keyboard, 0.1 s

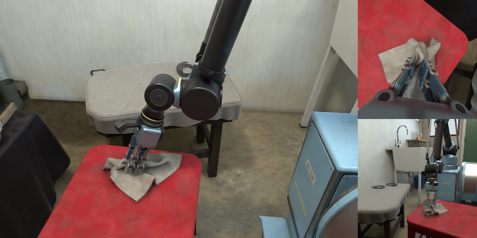R -133 629 616, -36 93 -10, -25 1 97, 17. Camera 1084, 0 60 80, 100 0 0

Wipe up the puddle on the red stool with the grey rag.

> a5 w10 x8
